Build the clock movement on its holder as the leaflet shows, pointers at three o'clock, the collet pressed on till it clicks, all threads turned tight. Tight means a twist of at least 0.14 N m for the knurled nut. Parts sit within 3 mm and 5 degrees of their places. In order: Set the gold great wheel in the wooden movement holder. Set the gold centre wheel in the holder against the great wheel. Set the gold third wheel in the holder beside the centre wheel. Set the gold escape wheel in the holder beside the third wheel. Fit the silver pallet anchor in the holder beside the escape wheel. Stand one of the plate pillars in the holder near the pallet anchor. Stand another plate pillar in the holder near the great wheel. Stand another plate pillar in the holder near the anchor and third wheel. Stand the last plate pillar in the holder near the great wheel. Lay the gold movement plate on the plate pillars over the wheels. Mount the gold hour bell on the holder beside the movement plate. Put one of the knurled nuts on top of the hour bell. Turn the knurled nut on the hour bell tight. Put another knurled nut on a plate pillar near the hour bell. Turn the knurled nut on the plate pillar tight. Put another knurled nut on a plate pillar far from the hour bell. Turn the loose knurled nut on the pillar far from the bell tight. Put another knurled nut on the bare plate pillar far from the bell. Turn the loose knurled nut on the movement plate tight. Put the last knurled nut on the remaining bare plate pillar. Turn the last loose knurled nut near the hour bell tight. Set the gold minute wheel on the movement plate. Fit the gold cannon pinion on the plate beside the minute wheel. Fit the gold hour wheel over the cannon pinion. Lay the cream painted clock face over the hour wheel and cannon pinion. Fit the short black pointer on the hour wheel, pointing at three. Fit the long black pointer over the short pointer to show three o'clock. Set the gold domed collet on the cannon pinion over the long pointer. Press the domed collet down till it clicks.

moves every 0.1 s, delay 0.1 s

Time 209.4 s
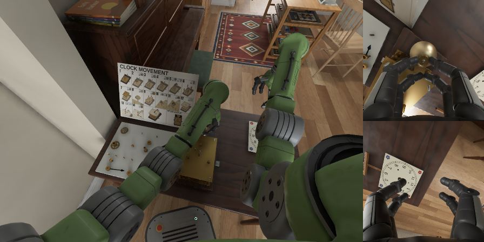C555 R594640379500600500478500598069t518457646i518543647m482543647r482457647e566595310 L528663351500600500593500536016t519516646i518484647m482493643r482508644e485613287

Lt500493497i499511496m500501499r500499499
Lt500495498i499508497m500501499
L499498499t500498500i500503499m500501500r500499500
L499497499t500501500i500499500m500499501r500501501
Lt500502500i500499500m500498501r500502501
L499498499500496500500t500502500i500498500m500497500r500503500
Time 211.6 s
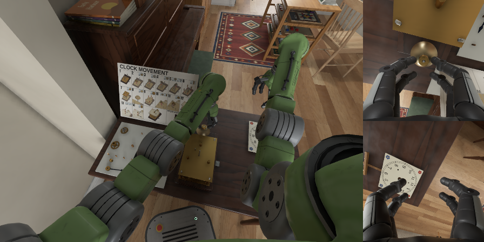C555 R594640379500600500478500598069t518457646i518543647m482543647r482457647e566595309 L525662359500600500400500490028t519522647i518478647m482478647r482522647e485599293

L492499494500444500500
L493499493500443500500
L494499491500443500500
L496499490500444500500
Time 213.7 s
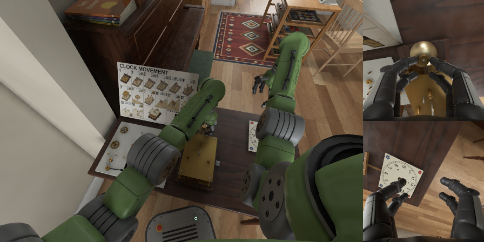C555 R594639379500600500478500598069t518457646i518543647m482543647r482457647e566595310 L524661351500600500591500459021t518518647i518482646m482481647r482519647e482592286

L497499501500524500500t500490496i500514495m500514495r500486495
L494499503500545500500t500478489i500531483m500530484r500470484
L493499505500554499500t500471483i500541473m500538475r500462475
L494499506500556499500t500475487i500537478m500524485r500476485
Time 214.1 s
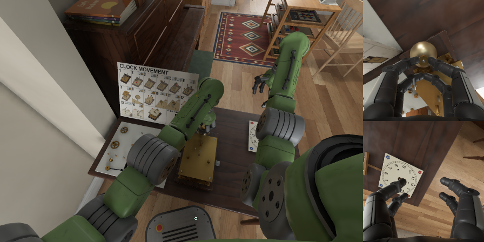C555 R594639379500600500478500598069t518457646i518543647m482543647r482457647e566595310 L523662352500600500565500424015t518515645i518485646m482495642r482505641e481593286

L496498507500557500500t500476488i500535481m500523487r500477487
L498498507501557500500t500477489i500533482m500521488r500479488
L500498507501556500500i500532483m500520489r500480489
L501498507500556500500t500479491i500531484m500519490r500481490
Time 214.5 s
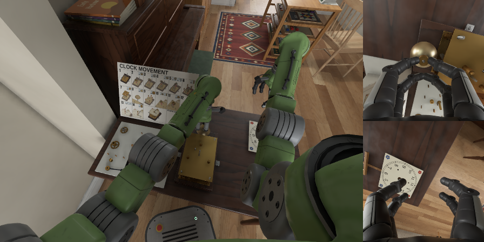C555 R594639379500600500478500598069t518457646i518543647m482543647r482457647e566595310 L522662355500600500486500401014t518515645i518485646m482495642r482505642e481596289

L503498506500557500500t500480491i500529485m500517491r500483491
L505499505500557499500t500482492i500527487m500516492r500484492
L506499503500556499500t500484493i500524489m500513494r500487494
L507498502500556499500t500485494i500522490m500511495r500489495
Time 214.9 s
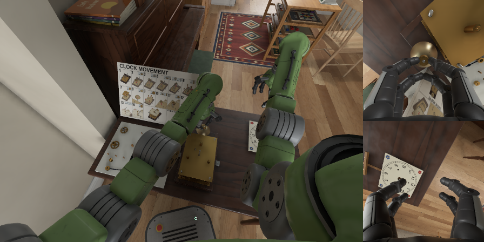C555 R594639379500600500478500598069t518457646i518543647m482543647r482457647e566595309 L523662358500600499417500445015t518515646i518485646m482495642r482505642e483597292

L507498500501557500500t500487495i500520492m500509496r500491496
L508499498501557500500t500488496i500518493m500507497r500493497
L507499496500556500500t500490496i500516494m500505498r500495498
L507499495500557500500t500491497i500514495m500503499r500497499
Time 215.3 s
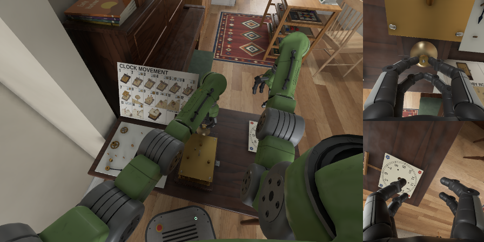C555 R594639379500600500478500598069t518457646i518543647m482543647r482457647e566595309 L527662359500600500403500526015t518516646i518484646m482494643r482506643e485598293

L506499494500557500500t500493497i500511496m500500499r500499500
L504499492500556500500t500494498i500509497m500498500r500502500
L503499491500556499500t500496499i500507498m500497501r500503501
L502499490500556500500r500503501
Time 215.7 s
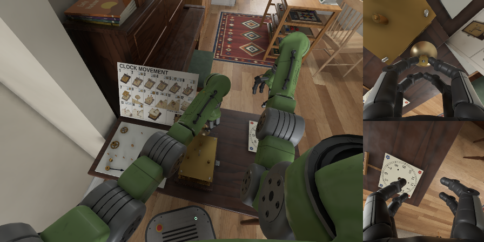C555 R594639379500600500478500598069t518457646i518543647m482543647r482457647e566595310 L530662357500600500455500589016t519516647i518484647m482492643r482507643e487601293

L500499490500557500500t500494498i500509497m500500501r500501500
L498499490500557500500t500494498
L496499490500556500500t500495498i500508497m500500499
L494499491500556500500t500496498i500507497m500499500r500501501
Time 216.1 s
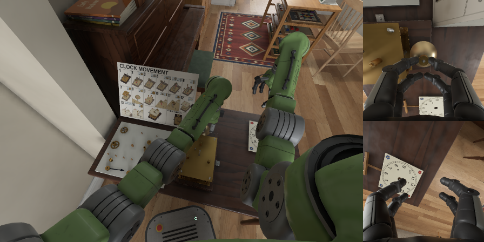C555 R594639379500600500478500598069t518457646i518543647m482543647r482457647e566595310 L530662353500600500538500593017t519516647i518484647m482491644r482509644e486606290

L493499493500557500500i500506498m500498501r500502501
L492499494500553500500t500494498i500509497m500501500r500499500
L495499496500533500500t500490496i500514494m500507497r500493497
Lt500489496i500517493m500509496r500491496
